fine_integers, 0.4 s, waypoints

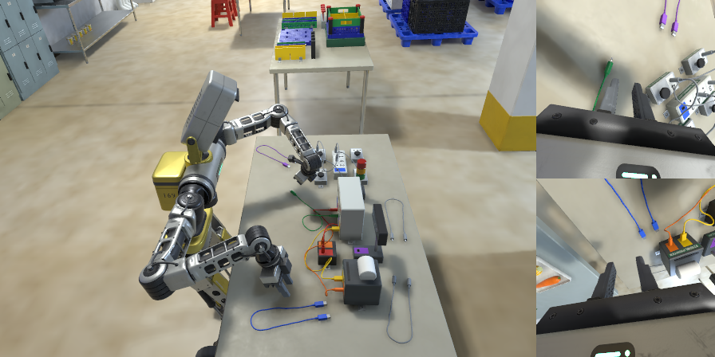R 374 -442 238, 33 0 -94, 16 99 5, 34. L 409 252 111, -22 54 -81, 66 69 28, 23. Base. Camera 442 -1187 1208, -10 79 -60, 99 8 -7
37437,-44161,23839,2384,27930,353,3406,40868,25208,11059,-8785,-24991,-6442,2317,0,0,0

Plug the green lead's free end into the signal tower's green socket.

37426,-44166,23791,2384,27939,361,3406,39679,23722,7582,-10046,-21774,-4406,2317,20,5,1
